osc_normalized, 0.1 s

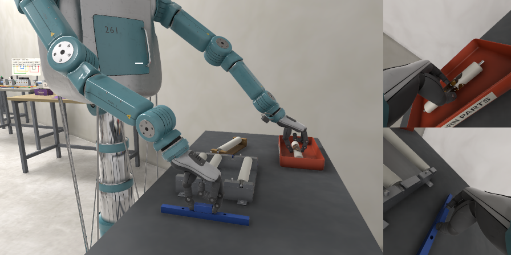R 569 -121 31, 0 0 -100, 90 43 0, 24, tips 15 20 124, 16 72 125, 6 45 63. L 560 454 25, 12 8 -99, -88 -45 -14, 13, tips 15 -27 124, 16 -66 125, 7 -45 63. Base. Camera 933 -566 359, -65 72 -24, 74 67 0

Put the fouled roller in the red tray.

[0.000, 0.000, 0.000, 0.000, 0.000, 0.000, 0.82, 0.000, 0.000, 0.000, 0.000, 0.000, 0.000, 0.000, 0.000, 0.000, 0.000, 0.000, 0.000, 0.000, 0.000, 0.000, 0.71, -0.001, 0.007, 0.000, -0.001, -0.006, 0.000, 0.000, 0.000, 0.000, 0.000, 0.000, 0.000]
